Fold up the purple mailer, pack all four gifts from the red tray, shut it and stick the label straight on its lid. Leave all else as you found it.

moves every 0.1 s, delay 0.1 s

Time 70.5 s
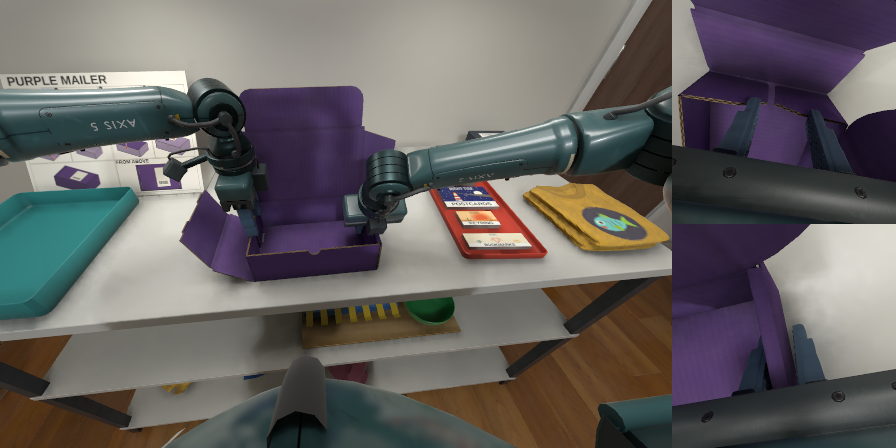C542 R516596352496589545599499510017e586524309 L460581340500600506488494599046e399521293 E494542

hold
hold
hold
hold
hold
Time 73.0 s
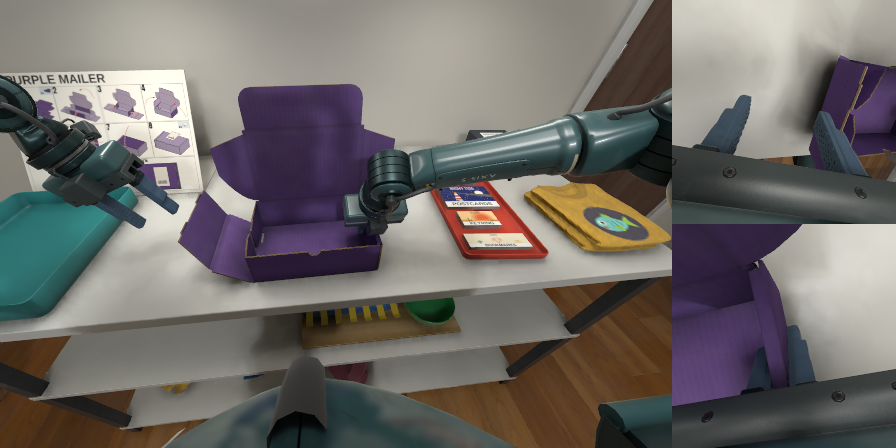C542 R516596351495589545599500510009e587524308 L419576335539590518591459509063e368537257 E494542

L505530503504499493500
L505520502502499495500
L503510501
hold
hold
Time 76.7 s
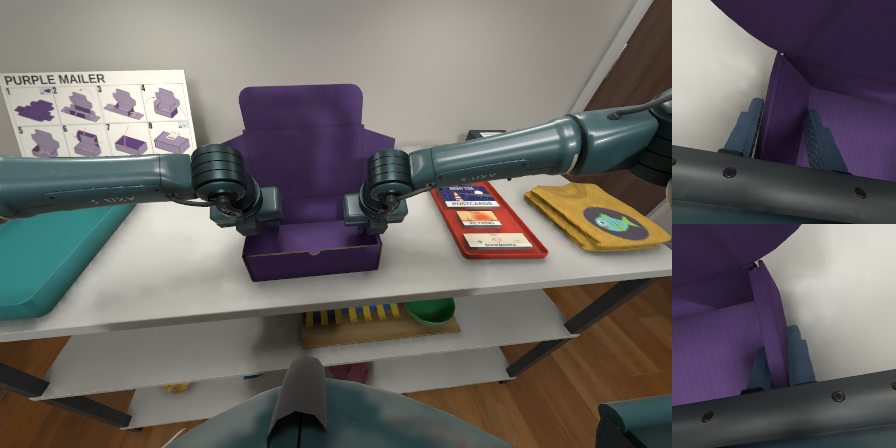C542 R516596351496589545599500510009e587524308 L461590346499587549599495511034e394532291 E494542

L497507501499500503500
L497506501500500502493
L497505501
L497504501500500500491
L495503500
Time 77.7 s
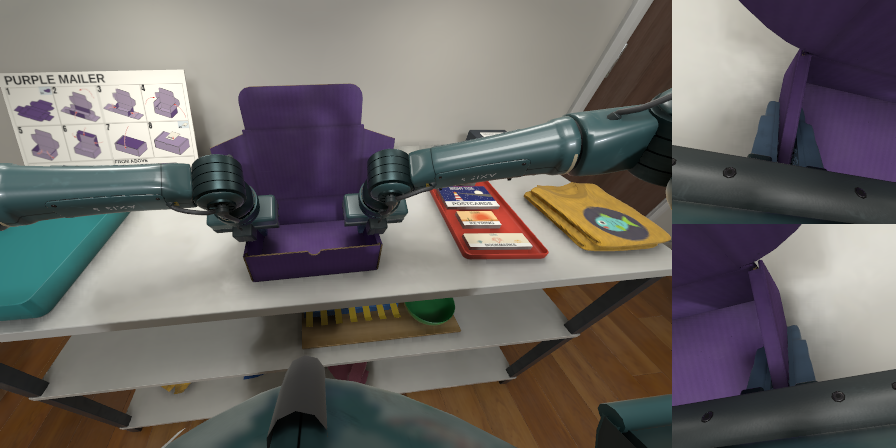C542 R516596351495589545599500510009e587524308 L458593346497587549599497511010e392533289 E494542

L499500501500500500495
L499500501500500501495
R500504503 L500500501500500502500
L500500501499500503500
hold
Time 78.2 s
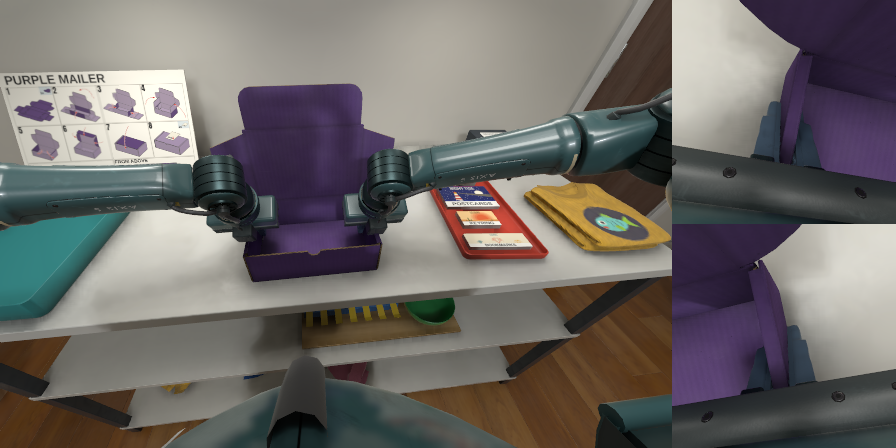C542 R516596351495589545599500510009e587524308 L458593346495587548599500511008e393532290 E494542

hold
hold
hold
L500501500500500501506
hold
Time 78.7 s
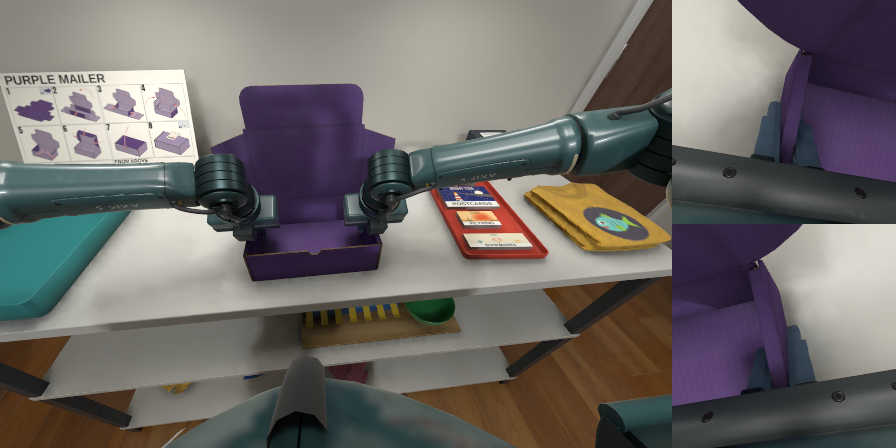C542 R516596351495589545599500510009e587524308 L458592346494587548599501511008e393532290 E494542

L500502501500500501510
L500502501
L499503501
L499504500
L499507500500500501500
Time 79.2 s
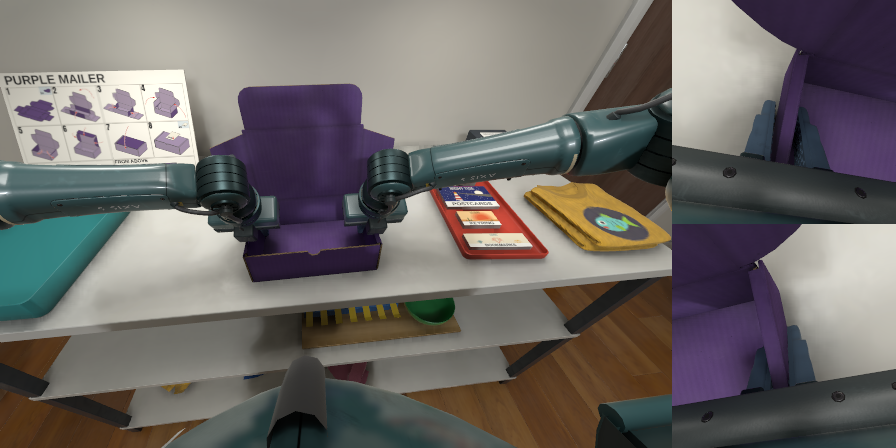C542 R515596351495589545599500510009e587524308 L458593346494587548599501511018e394533290 E494542

L498510500499500501492
L497513500
L497517500
L496521500
L495525500
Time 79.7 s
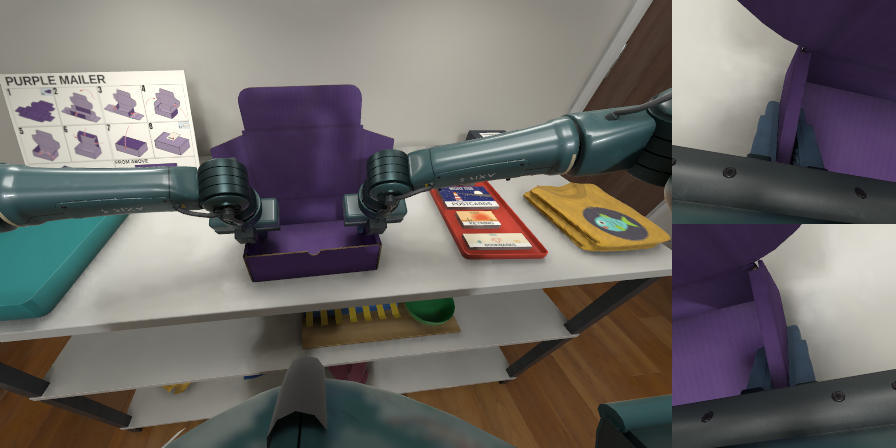C542 R515596352495589545599500510009e587524308 L458594346494588548599501511012e394534291 E494542

L495527500e501508501
L495527501
L495528501
hold
hold
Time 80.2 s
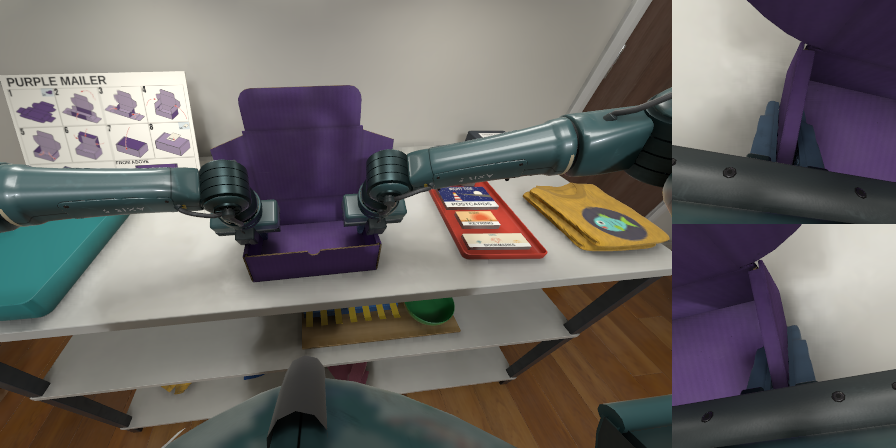C542 R515596352495589545599500510009e586524309 L458595346494589546599501512012e394533291 E494542

hold
L495524502503501502497
L495521502503501502494
L496515502504501502494
L498510503504501502495
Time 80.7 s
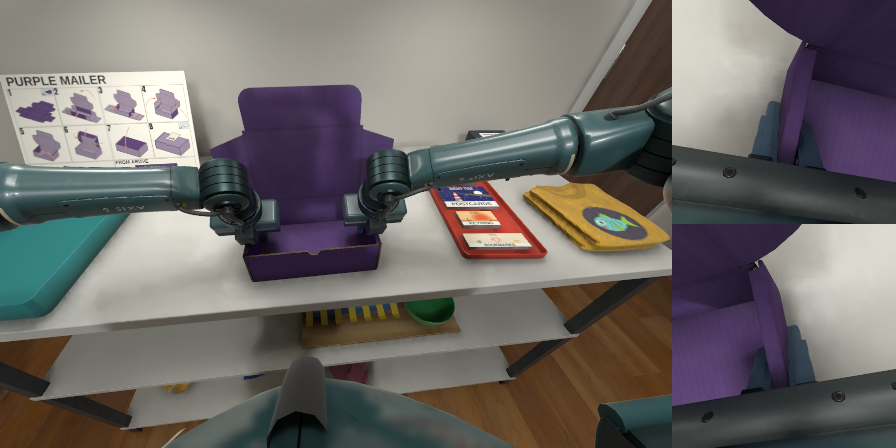C542 R515596352495589545599500510009e586524308 L458595346494589545599500512009e394533291 E494542

L498507503504501502495
L498506503
L498509503
L497513503
L496518502
L495522502
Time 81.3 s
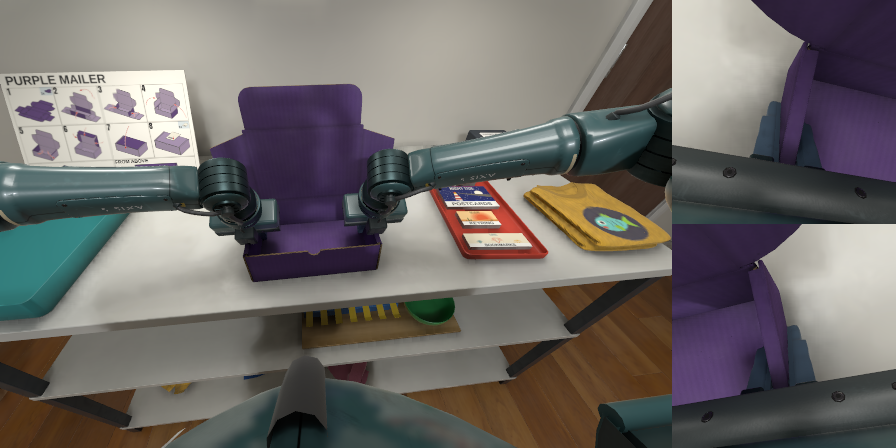C542 R515596352495589545599500510009e587524308 L458595346495589545599500512009e394533291 E494542

L495525502
L495527502
hold
hold
L494528502504501503510
L494529502
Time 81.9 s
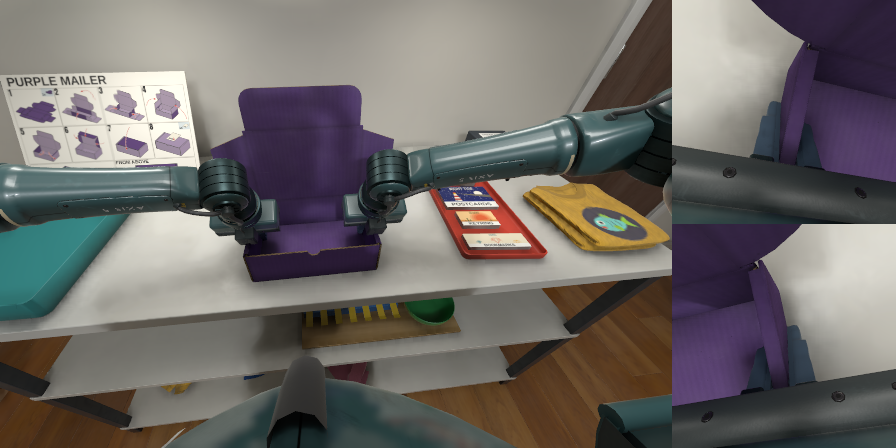C542 R515596352495589545599500510009e586524309 L458596346494589545599500512017e393533291 E494542

L495528502504501503500
hold
hold
L495527503504501503491
hold
hold
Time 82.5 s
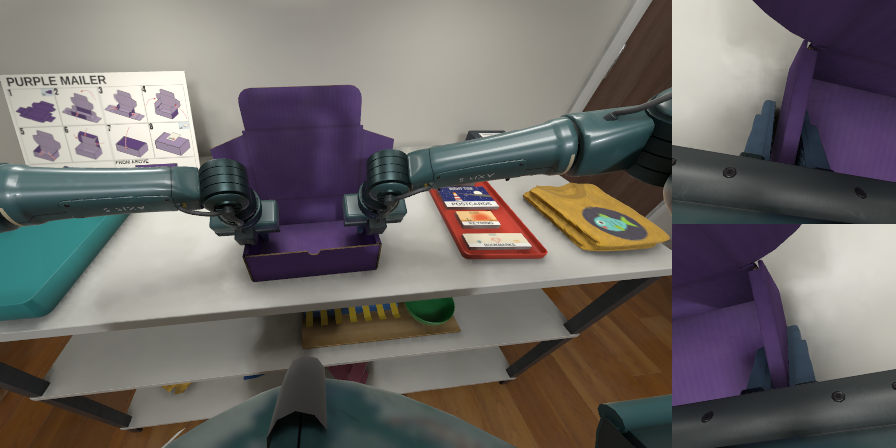C542 R515596352495589545599500510009e586524309 L458596346494589544599501511012e394533291 E494542

hold
hold
R500501503504500501504 L495522503505500502504
R500498503504500501513 L496516503505500501513
R500493503503500500500 L498504502504500500500
R500486502501499500507 L499491501503500500506
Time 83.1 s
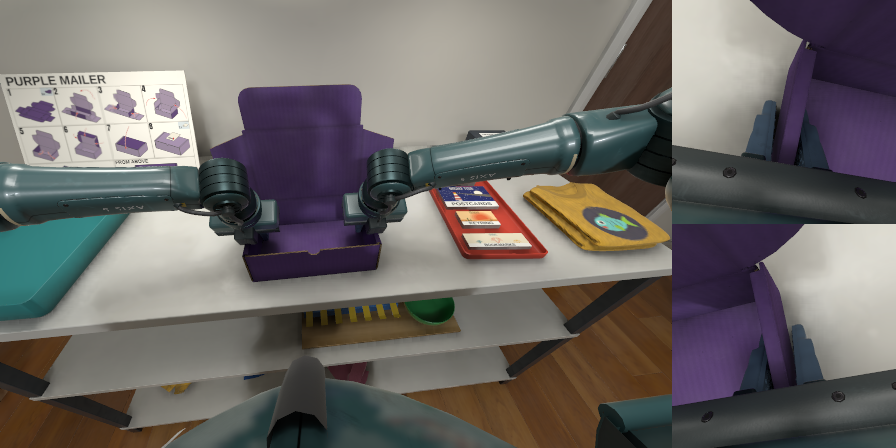C542 R515595352496589546599500510022e587523308 L458595345494590544599501511023e393533290 E494542

R500476498496499500500 L501476498499500499500
R501469492491499499503 L502463493494500498503
R503465489487500498500 L501460488489498497500
R507465487484500498507 L497462485486496496500
R518473488483500498500 L491466482487491495500
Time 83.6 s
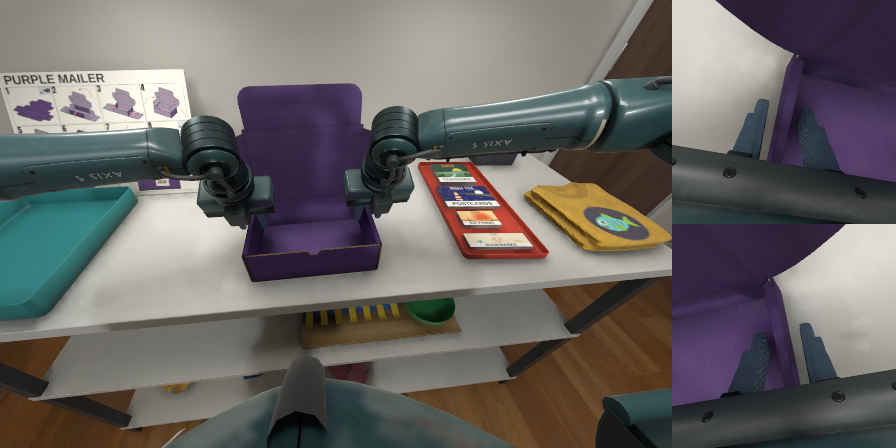C542 R517581348497594533599500511036e588516305 L458581341496594533599499513031e393525288 E494542

R531482492483500498508e515495490 L485469479488485493500
R543493498485500498500e521501488 L478473476490478491500
R549498504487500498510e523506488 L472476475491474490503
R547501512491501499500e520509490 L471478475492472490500
R544501522496502499511e515507492 L470478475492471490500
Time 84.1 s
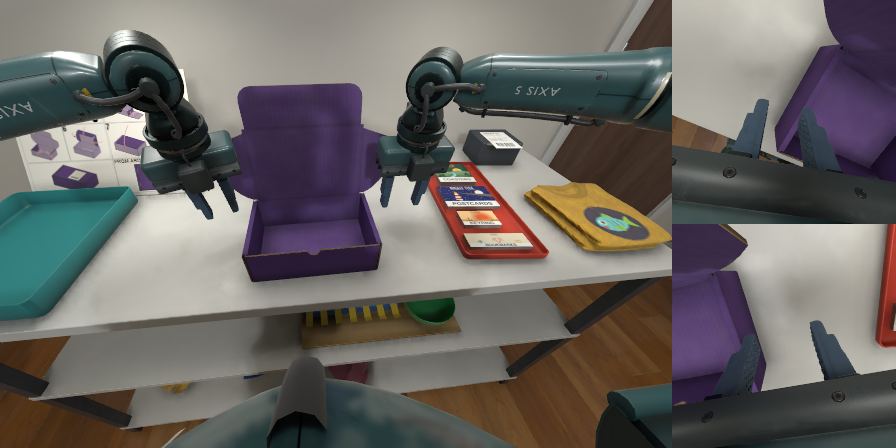C542 R536574347499600507599500511057e598517299 L447565330503599514588491546034e383521278 E494542

R538501533503502500500e509505495 L470477475492471490500
R534500541507502500511 L470477476492471490500
R532499545509502500500 L471478476492472490500e482498468
R531499546510503500511 L473479478492473491503e484498469
R530499546511503500500 L479484483494479493500e488503477
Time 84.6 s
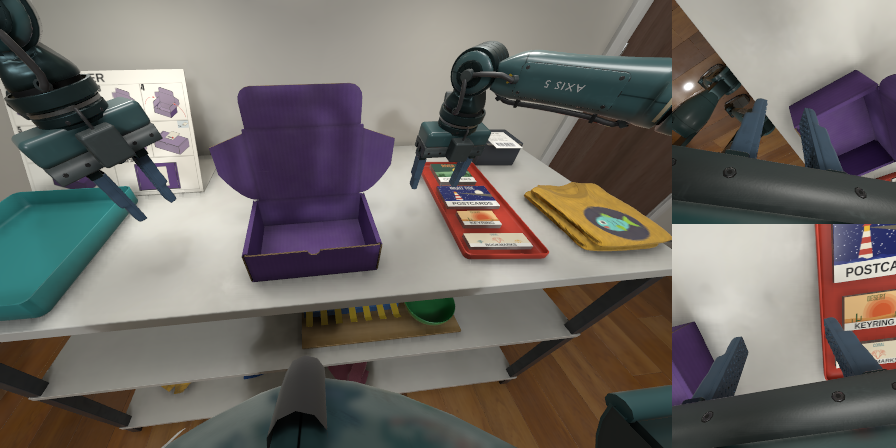C542 R556573368499599516600500507085e601520298 L430552316517598504547488588035e372521262 E494542

R531499547511502500511 L485489488496486495500e493503485
R531499547510502501500 L493495494497494498500
R531499547510503501510 L498498498499498500500
R530499546511503501500
R528499543510502500505
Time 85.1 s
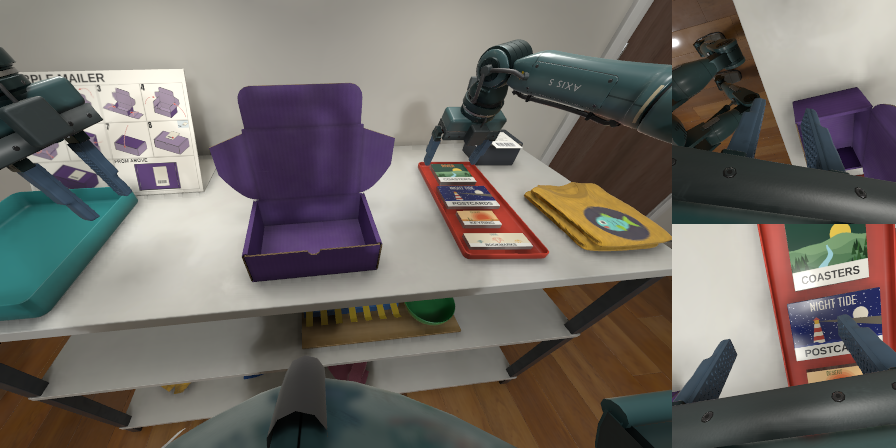C542 R573573391499594533600500502105e597524302 L426549313520598503534490593037e370522257 E494542

R523499535508502500500
R514499524506501500500
R506500512
R502499504
hold
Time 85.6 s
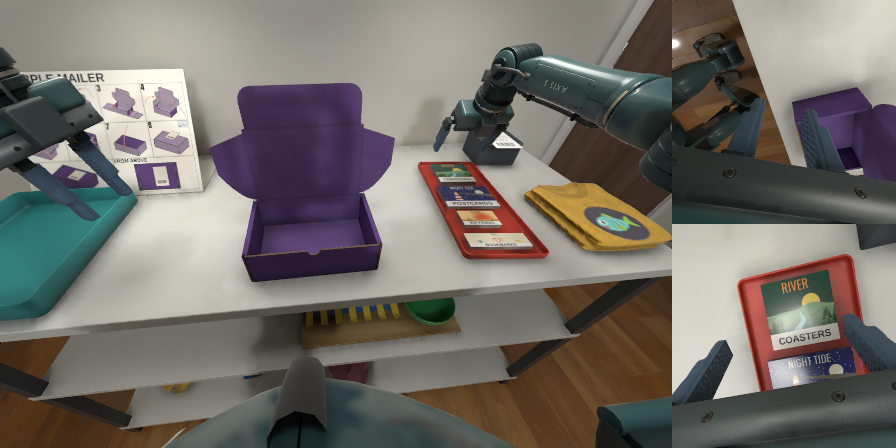C542 R581572402499591541600500501110e592526305 L427549313520598503534490593037e370522257 E494542

hold
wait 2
L500499499
L500499498
hold
hold
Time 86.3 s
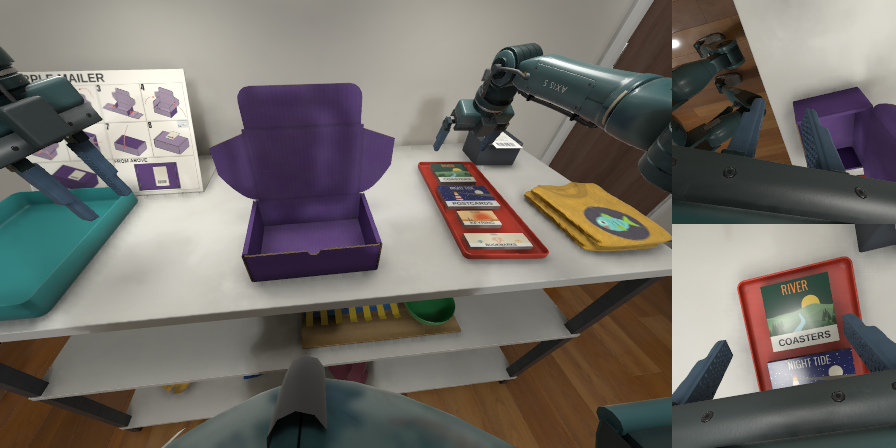C542 R580572402500591541600500501110e592526305 L427548312520598503535490593037e370522257 E494542

hold
B500499500
B504494500
R500500500 B510487500
B512484500
B509488500
hold
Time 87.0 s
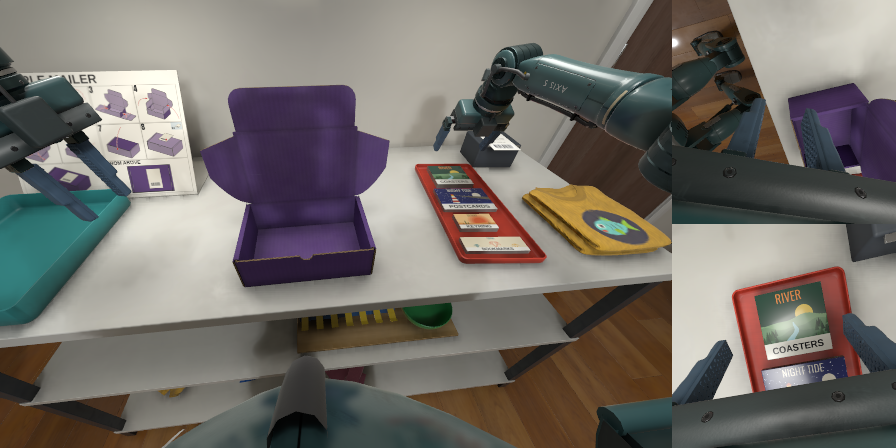C542 R580573402500591541600500501110e592526305 L426548312520598503535490593037e370521257 E494542

hold
L499500500
hold
hold
hold
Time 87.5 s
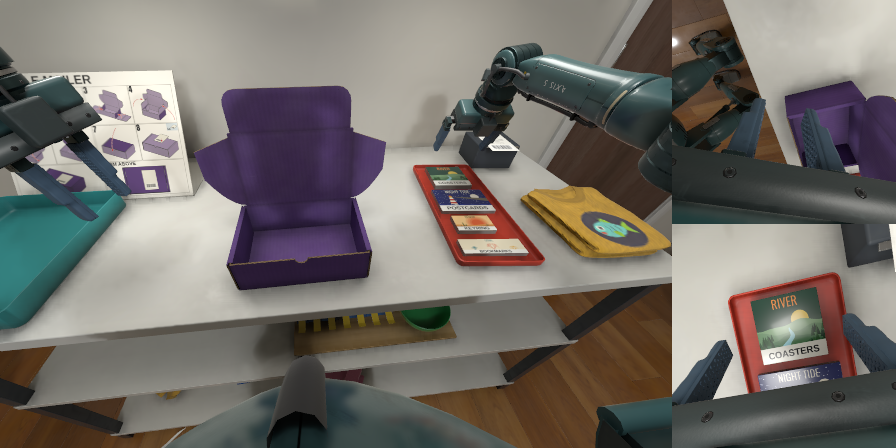C542 R580572402500591541600500501110e592526305 L427548313520598503534490593037e370522257 E494542

R500505500
R500512501
R501522502
R501528503
R500532503
R500532503
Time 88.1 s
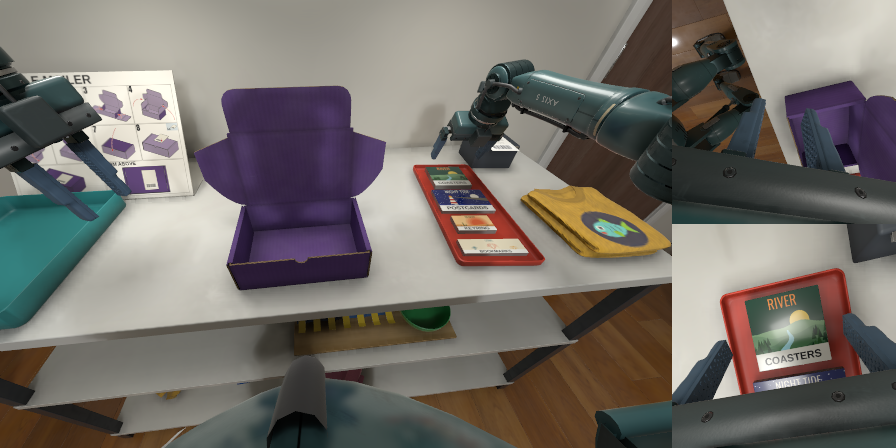C542 R581582403500591541600500501110e592531306 L427548313520598503535490593037e370522257 E494542

R500530502
R500525501
R500519501
R500512500
R499505500
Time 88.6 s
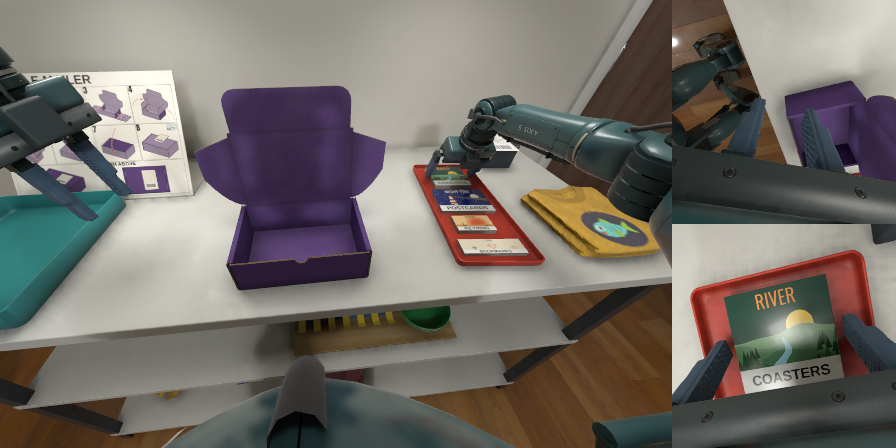C542 R581595403500591541600500501110e591537307 L427548313520598503535490593037e370522257 E494542

R500502500
hold
R500500500500500500497
hold
R500499500500500500497
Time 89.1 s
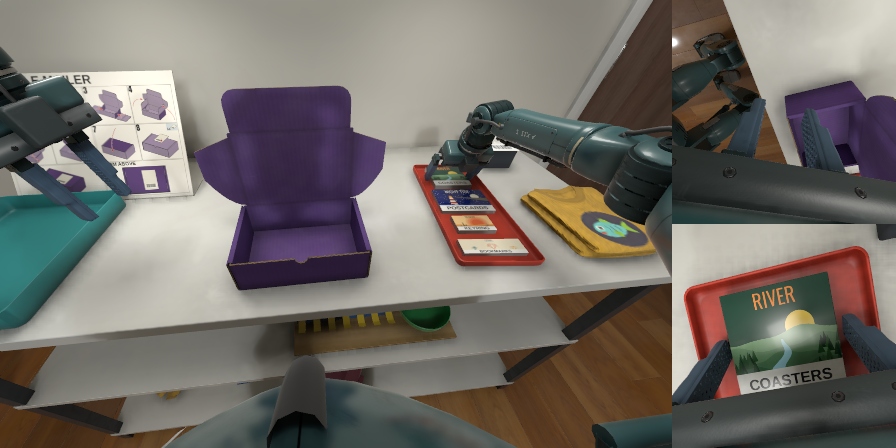C542 R581596403500591541600500501107e591537307 L427548313520598503535490593037e370522257 E494542

hold
R500500500500500500497
hold
R500500500500500500497
hold
R500500500499500500497
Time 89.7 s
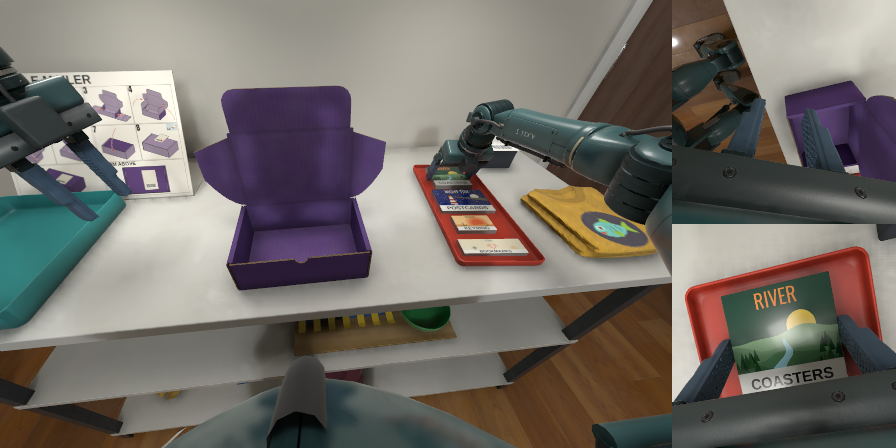C542 R581596403500591541600500501100e591537307 L427548313520598503535490593037e370522257 E494542

hold
hold
hold
R500493500
R499486498
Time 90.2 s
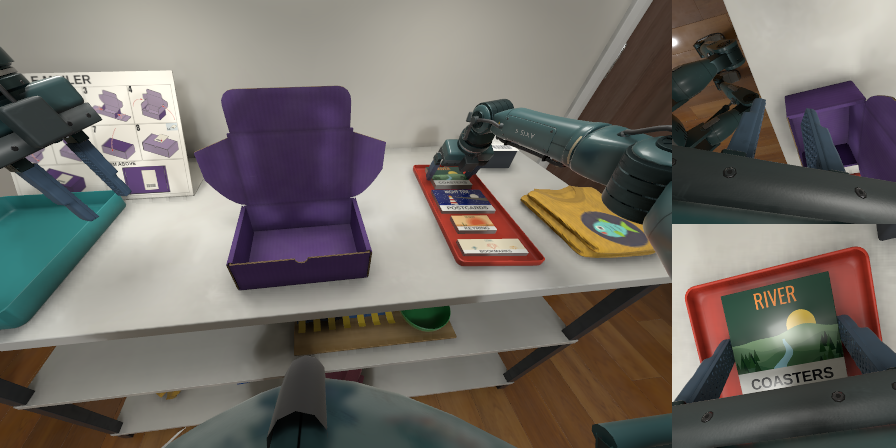C542 R581594403500592540600500501100e591537307 L427548313520598503535490593037e370522257 E494542

R496477493
R490474484500499500500
R481477471
R474484459500498500500
R471489453500498500500
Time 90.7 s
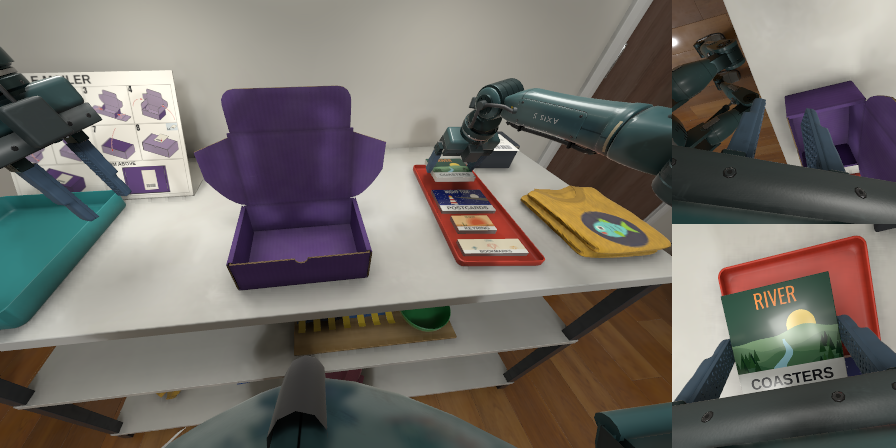C542 R573584392499591541600500503100e601529300 L427548313520598503535490593037e370522257 E494542

R469489452500498500500e522486479
R469490452
R468489452499498500500
R469489452
R469489452500498501500
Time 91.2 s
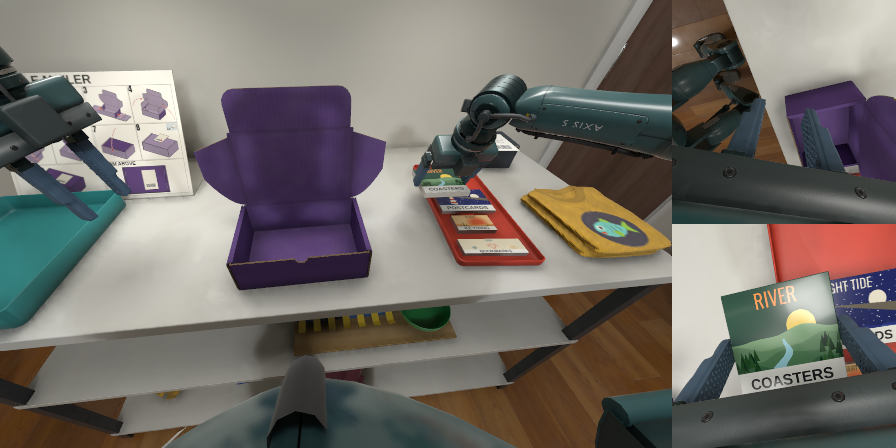C542 R557578368498591541600499505100e609524291 L427548313520598503535490593037e370521257 E494542

R469489452500498501500
R469489453
R467490454499498500500e496488500
R465491458e490485505
R460493465
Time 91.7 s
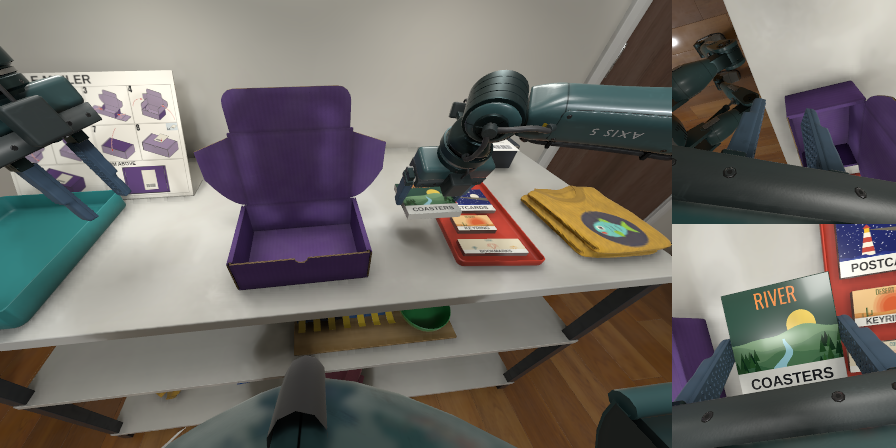C542 R540573344496591541600500508100e610519289 L427548313520598503535490593037e370521257 E494542

R455495473499499500500
R449497483
R445499490500499500500
R442500494500499500500e448487527
R442500495e446488523
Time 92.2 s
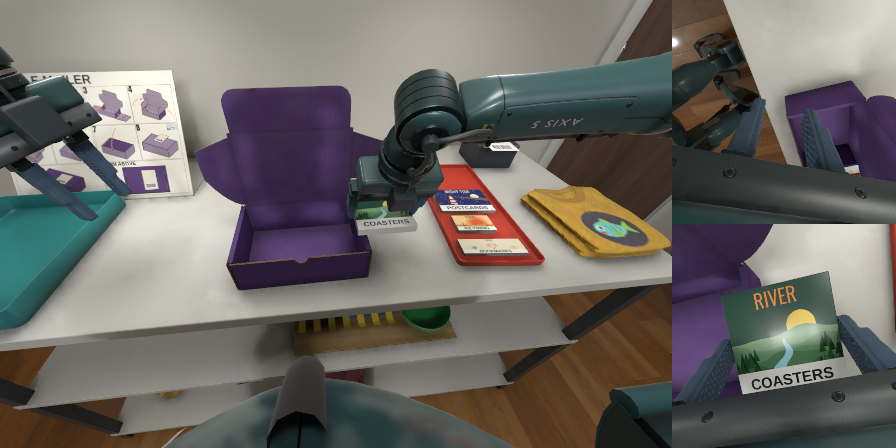C542 R513571336496591540600500510100e589512303 L427548313520598503535490593037e370521257 E494542

R443499495e446491519
R443500495500499501500e446495515
R445501495
R447503496
R457511498500499500500
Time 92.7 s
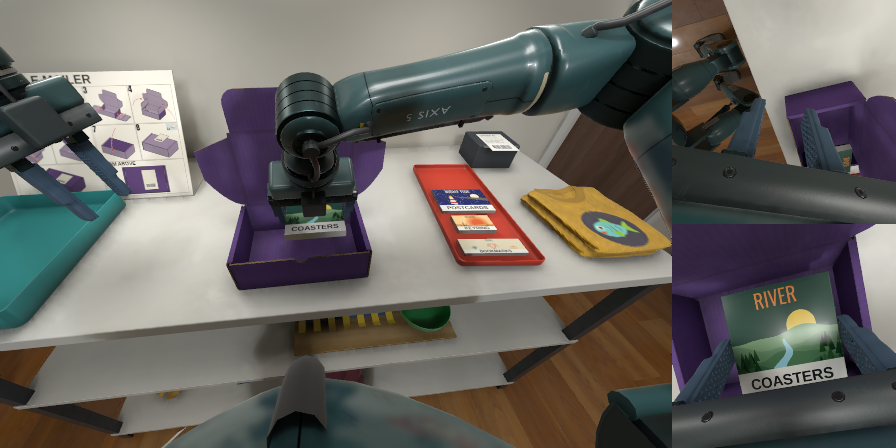C542 R482572334496591540599500510100e561510310 L427548313520598503535490593037e370521257 E494542

R469521499
R483533502
R492540504
R497539504
R499534502
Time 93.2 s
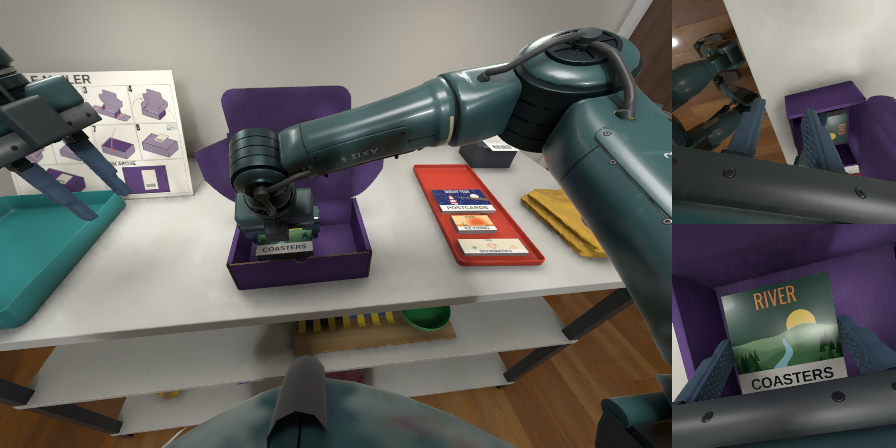C542 R475589335496592540599500511100e550518313 L427548313520598503535490593037e370521257 E494542

R500523501
R501514501
R500506500
hold
hold
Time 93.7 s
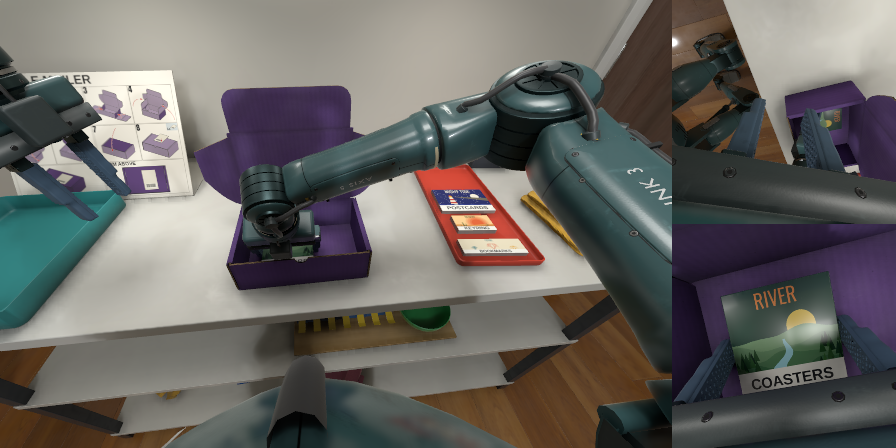C542 R475595335496591540599500511100e549522314 L427548313520598503535490593037e370521257 E494542

R500501500500500500508
hold
hold
hold
R500495500
R500487500
